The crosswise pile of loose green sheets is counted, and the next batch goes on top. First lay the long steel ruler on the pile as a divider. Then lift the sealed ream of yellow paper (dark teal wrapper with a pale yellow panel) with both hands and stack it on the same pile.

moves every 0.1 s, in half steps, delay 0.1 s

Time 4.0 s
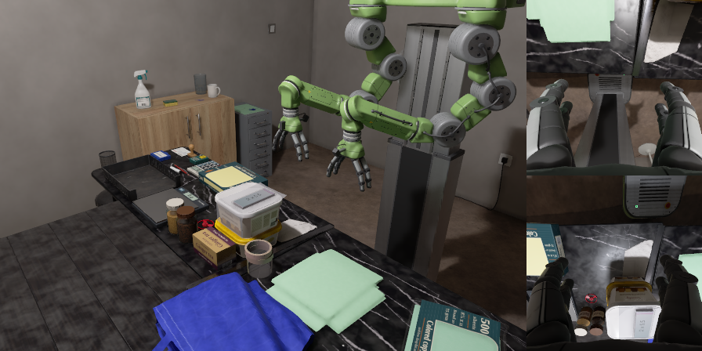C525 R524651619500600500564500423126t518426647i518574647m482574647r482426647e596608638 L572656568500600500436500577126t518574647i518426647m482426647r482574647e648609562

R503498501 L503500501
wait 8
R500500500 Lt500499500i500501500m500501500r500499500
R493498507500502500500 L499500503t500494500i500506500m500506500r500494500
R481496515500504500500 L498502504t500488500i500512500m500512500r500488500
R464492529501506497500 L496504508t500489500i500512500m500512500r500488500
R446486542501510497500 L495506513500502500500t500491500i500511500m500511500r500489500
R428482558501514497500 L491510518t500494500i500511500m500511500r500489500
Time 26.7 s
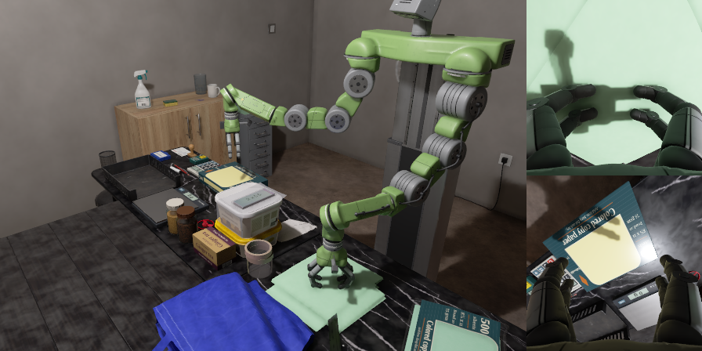C525 R462670676501600500516500401126t518426647i518574647m482574647r482426647e534626654 L550716500500600500400500507047t518531631i518469631m482469631r482531631e617651539

L502470499
L502462499
L502452499
L503448501
L503466501
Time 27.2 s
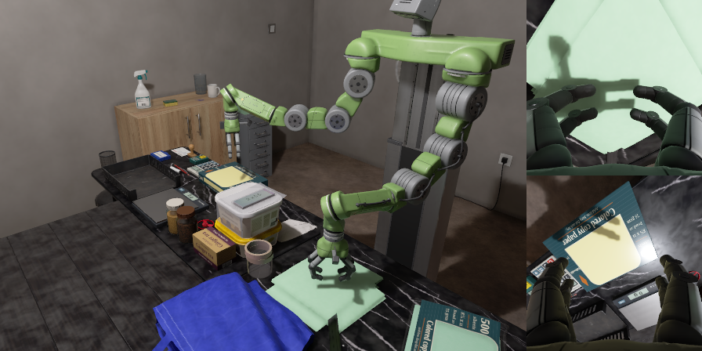C525 R462670676501600500516500401126t518426647i518574647m482574647r482426647e534626654 L550706500500600500400500507047t518531631i518469631m482469631r482531631e617648539

L502486499
hold
hold
L503500501
Lt500504505i500495505m500495505r500505505
Lt500517513i500482513m500482513r500518513
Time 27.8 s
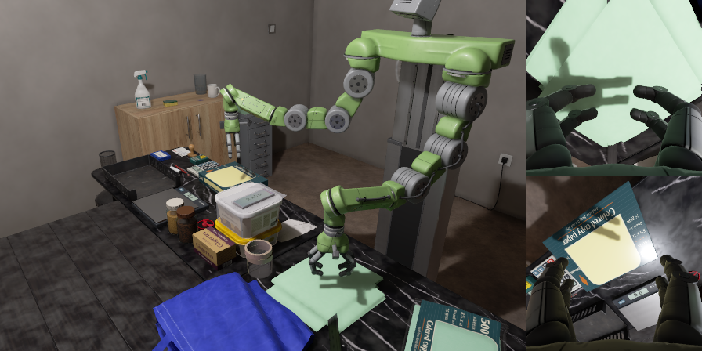C525 R462670676501600500516500401126t518426647i518574647m482574647r482426647e534626654 L550704500500600500400500507047t518531631i518469631m482469631r482531631e617648539

Lt500528516i500467516m500467516r500533516
Lt500534510i500464510m500464510r500536510
Lt500522504i500476503
Lt500515500i500489500m500488500r500512500
Lt500507499i500497500
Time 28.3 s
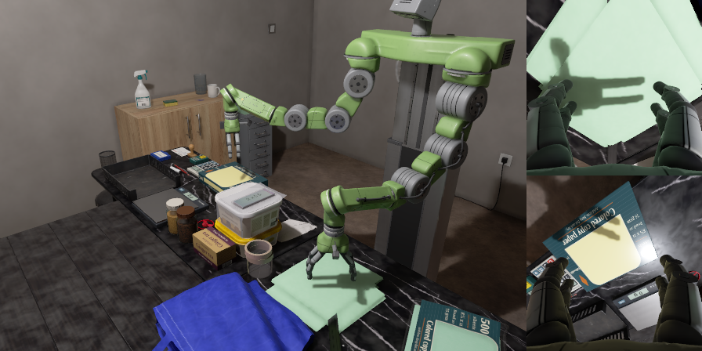C525 R462670676501600500516500401126t518426647i518574647m482574647r482426647e534626654 L550704500500600500400500507122t518567647i518429647m482430647r482570647e617648539

Li500499500m500499500r500501500
Rt500503500i500498500m500497500r500503500 L503498501t500496500i500503500m500503500r500497500
R501498502501502502500t500508500i500492500m500492500r500508500 L504496509t500489500i500508500m500509500r500491500
R497498507501506502500t500512500i500488500m500488500r500512500 L503494522500498500500t500488500i500511500m500511500r500489500
R495496513503510501500t500511500i500489500m500489500r500511500 L505490543498494501500t500490499i500511499m500511499r500489499
R490494521504512502500t500508500i500489500m500489500r500511500 L506484562499490503500t500494499i500510499m500511499r500490499
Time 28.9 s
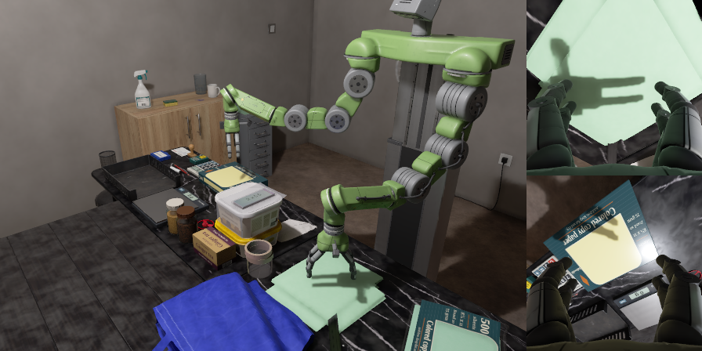C525 R462670676500600501514501401116t518434647i518566647m482566647r482434647e534626654 L550704502500600500400500507114t518564647i518434647m482434647r482566647e617648540

R486498526508516504500t500506500i500489500m500489500r500511500 L507480582499488503500t500495500i500511500m500511500r500489500
R483496531509520506500t500505500i500489500m500489500r500511500 L507476599499486503500t500495500i500511500m500511500r500488500
R478496535509524506500t500505500i500491500m500491500r500509500 L507474609498484504500t500495500i500505500m500506500r500495500
R477496537507526507500t500507500i500496500m500496500r500504500 L504472613499482506500t500493500i500505500m500505500r500495500
R477496540508528509500t500508500i500497500m500497500r500503500 L503472614501482504500t500501500
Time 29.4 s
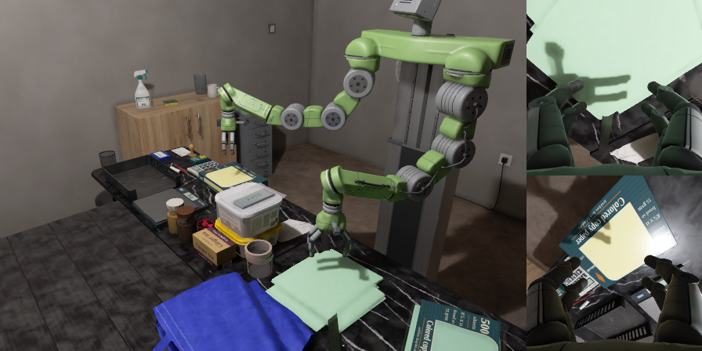C525 R457670684498600507497507400089t518445647i518550647m482550647r482450647e530625657 L551698525497600497400497495089t518554646i518449647m482450647r482550647e625652551

R475496541510528510500t500501500i500494500m500494500r500506500 L501472615501482504500t500499501i500510500m500509500r500490500
R475496541509528513500t500508500i500480498m500480498r500520498 L497470616502480506500t500499500i500501500m500501500r500499500
R475496541509528513500t500501500i500500499m500500499r500500499 L491470615503480505500i500502500m500502500r500498500
R476494543507528514500t500502500i500505500m500505500r500495500 L484468612504482507500t500496500i500497500m500497500r500503500
R474494544506528515500 L479468611504480507500t500497500r500502500
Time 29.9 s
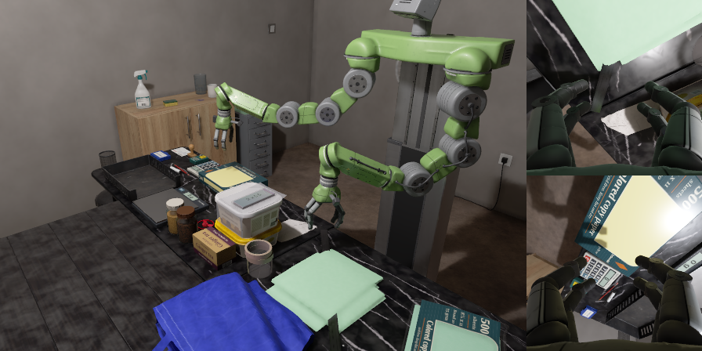C525 R449669697491598517468513406069t518454647i518539646m482539646r482461646e525623661 L549690559492600496403491476080t518551647i518454647m482454647r482546647e627652562

R474496544506528515500 L474470607504480507500
R474496544504530517500 L464468607504480507500
R475496541505530518500 L456468602504482507500
R475496541504528519500 L449468600507482507500
R477496540502528518500 L443468594507482507500
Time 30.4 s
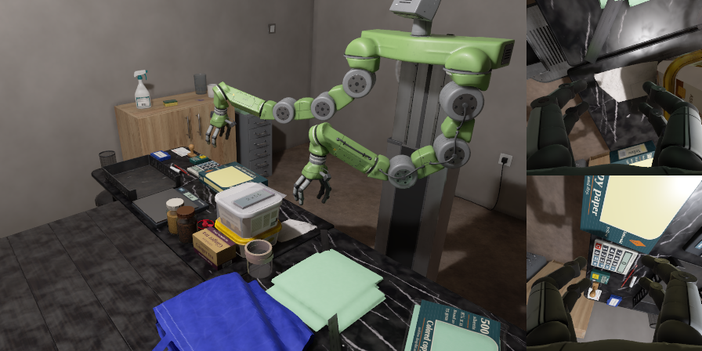C525 R441669708484596523445510417078t518453647i518547647m482546647r482454647e523621664 L540682584487599496409487460079t518548647i518453647m482453647r482547647e618649570

R478496539501526519500 L438470590507482507500
R479496536501524519500 L432470585507484507500
R480496535501524519500 L428472578506486505500
R484494533500522517500 L428474568506486505500
R488496528500518514500 L434476559506488505500
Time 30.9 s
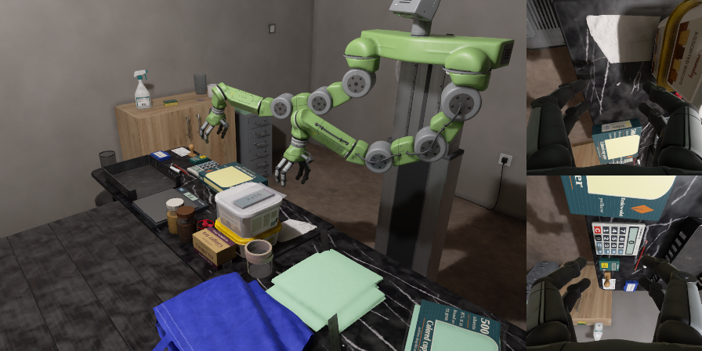C525 R434668718474592529425500433078t518453647i518547647m482546647r482454647e521617668 L523675608483599499417485446079t518548647i518453647m482453647r482547647e601639582

R495496513 L459484535505494504500
R502496503501502504500
L502498496502500503500
hold
R503494498500500500500
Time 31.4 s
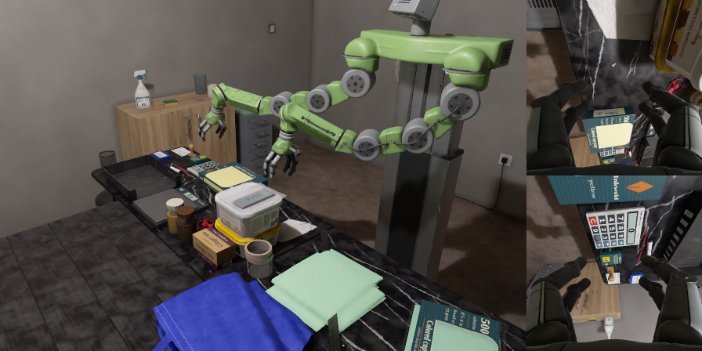C525 R432668722471590531420495440078t518453647i518547647m482546647r482454647e521616670 L513672617480598501421485440079t518548647i518453647m482453647r482547647e594632587

L502500499
hold
R506500498
hold
L505498497
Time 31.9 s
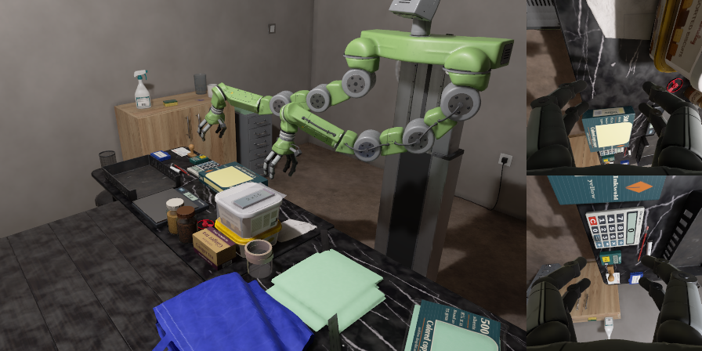C525 R431668722471590531420495440078t518453647i518547647m482546647r482454647e520615670 L513672617480598501421485440079t518548647i518453647m482453647r482547647e594632587

L505496497
hold
hold
hold
R504500499e497498502 L503502501e497500502
R504512499e497510502 L504514499e497512502
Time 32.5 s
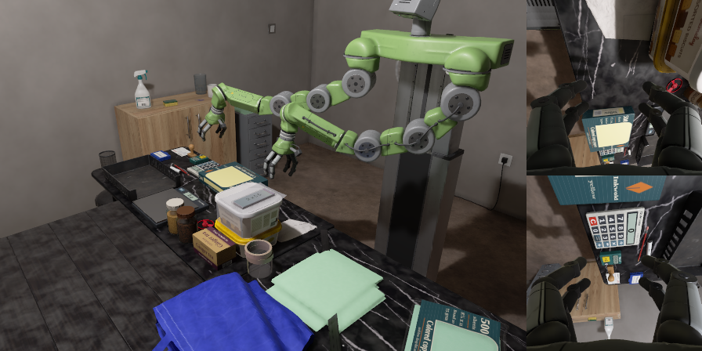C525 R431668722471590531420495440078t518453647i518547647m482546647r482454647e520615670 L513672616480598501421485440079t518548647i518453647m482453647r482547647e594632587

R504528499e497524502 L503530498e497526502
R504542499e498532501 L503542498e497536502
R503544498e498534501 L502546499e498538501
R503540498e498532501 L503542501e497536502
R506532498e498532501 L504534499e497534502
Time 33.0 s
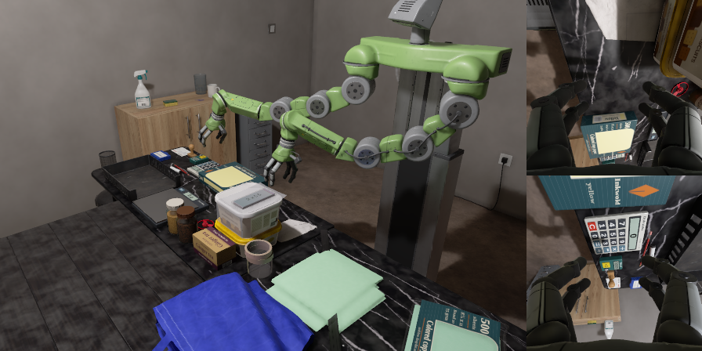C525 R431677722471591531420495440078t518453647i518547647m482546647r482454647e520623670 L513681616480598501421485440079t518548647i518453647m482453647r482547647e594640587

R506530498e498530501 L504530499e497532502
R504530499e497528502 L503530501e497530502
R504534499e497530502 L503534501e497532502
R504534499e498532501 L502536499e496534501
R504532499e498532501 L503536498e496534501
